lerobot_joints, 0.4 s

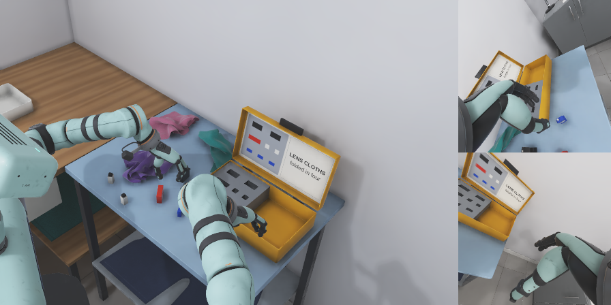R joints 108 52 -78 109 -139 98 -127, 515 -58 1083, 0 0 -100, 100 0 0, 81, tips 13 -10 103, 18 89 104, 3 90 105. L joints 32 64 -8 118 96 -94 42, 480 286 976, -1 0 -100, -89 46 0, 36, tips 13 -15 105, 18 -64 105, 4 -64 105. Torso joints 236. Base. Camera 159 -637 1910, 36 66 -65, 90 -44 6
{"right_j1.pos": 108.1, "right_j2.pos": 51.8, "right_j3.pos": -77.8, "right_j4.pos": 108.7, "right_j5.pos": -138.9, "right_j6.pos": 98.1, "right_j7.pos": -127.0, "right_grip.pos": 100, "right_thumb_x.pos": 12.6, "right_thumb_y.pos": -10.3, "right_thumb_z.pos": 103.3, "right_index_x.pos": 17.8, "right_index_y.pos": 89.0, "right_index_z.pos": 104.3, "right_middle_x.pos": 3.4, "right_middle_y.pos": 89.6, "right_middle_z.pos": 105.3, "left_j1.pos": 31.7, "left_j2.pos": 63.5, "left_j3.pos": -7.8, "left_j4.pos": 118.2, "left_j5.pos": 95.9, "left_j6.pos": -94.5, "left_j7.pos": 41.6, "left_grip.pos": 45, "left_thumb_x.pos": 12.6, "left_thumb_y.pos": -15.2, "left_thumb_z.pos": 104.6, "left_index_x.pos": 17.7, "left_index_y.pos": -63.7, "left_index_z.pos": 105.3, "left_middle_x.pos": 3.6, "left_middle_y.pos": -64.1, "left_middle_z.pos": 105.0, "t1.pos": 235.8, "forward.pos": 0.0, "left.pos": 0.0, "turn_left.pos": 0.0}

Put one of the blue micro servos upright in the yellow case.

{"right_j1.pos": 108.0, "right_j2.pos": 51.7, "right_j3.pos": -77.8, "right_j4.pos": 108.7, "right_j5.pos": -138.9, "right_j6.pos": 98.1, "right_j7.pos": -126.9, "right_grip.pos": 100, "right_thumb_x.pos": 12.6, "right_thumb_y.pos": -10.3, "right_thumb_z.pos": 103.3, "right_index_x.pos": 17.8, "right_index_y.pos": 89.0, "right_index_z.pos": 104.3, "right_middle_x.pos": 3.4, "right_middle_y.pos": 89.6, "right_middle_z.pos": 105.3, "left_j1.pos": 28.8, "left_j2.pos": 55.0, "left_j3.pos": -10.1, "left_j4.pos": 108.9, "left_j5.pos": 89.8, "left_j6.pos": -87.7, "left_j7.pos": 22.8, "left_grip.pos": 46, "left_thumb_x.pos": 12.2, "left_thumb_y.pos": -14.9, "left_thumb_z.pos": 104.7, "left_index_x.pos": 17.7, "left_index_y.pos": -64.0, "left_index_z.pos": 105.3, "left_middle_x.pos": 3.6, "left_middle_y.pos": -64.3, "left_middle_z.pos": 105.0, "t1.pos": 236.3, "forward.pos": 0.0, "left.pos": 0.0, "turn_left.pos": 0.0}
